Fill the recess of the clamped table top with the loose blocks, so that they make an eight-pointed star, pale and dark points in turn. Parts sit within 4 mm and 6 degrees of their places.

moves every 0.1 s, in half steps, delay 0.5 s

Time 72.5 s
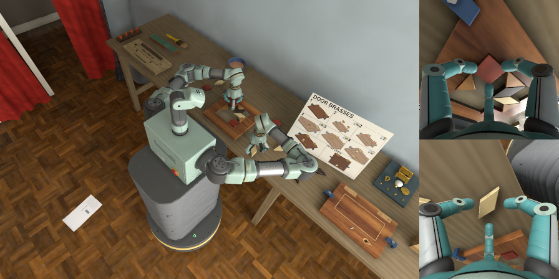C556 R569787430500600500406500535058t500463639i532519639m468519639e606728370 L544788513505600502589495545047t500532636i526484634m472483633e473739525

R499512498500502500500i496497500m504498500 L497478500t500504505i504498502m496498505
Rt500501500i496497500m505497500 L497468500t500508509i509495511m493496511
Rt500502500i496497500m505497500 L494460502500498500500t500507507m493496509e503484500
R497498500500500500500t500503500i495498500m505497500 L489454508500496500500t500504503i506497508
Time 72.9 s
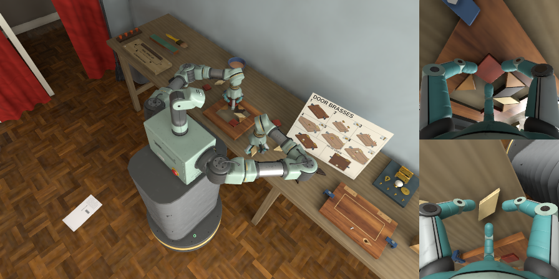C556 R569790430500600500406500535050t500467635i528516634m471516634e606730370 L544788513505600502589495545047t500532636i526484634m472483634e473739525

Rt500503500i495498500m505497500 L480460516500492500500t500502500
Rt500503500i495498500m505497500 L469470526500490500500t500501499i501500501
Rt500506500i496497500m505497500 L461484535498490501500
R497494500t500502499i499499499m502499499 L456492538498490501500
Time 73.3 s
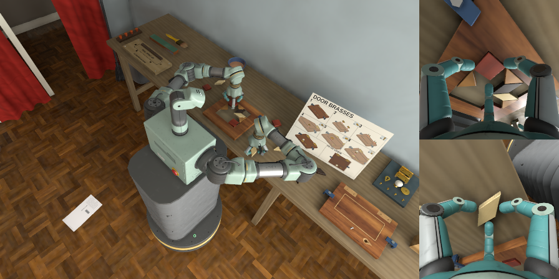C556 R569792430500600500407500536042t500468633i524514633m476514633e606732370 L544784513505600502589495545062t500539644i533480641m466480642e473737525

R499486498t500504497i496497496m505497496 L454496539498490501500t500501500
R498474501t500506496i492494494m508494493 L453498540498488501500
R495456511t500508496i491494494m508494494 L454498542500488500500
R490444524i493494495 L454498542500490500500
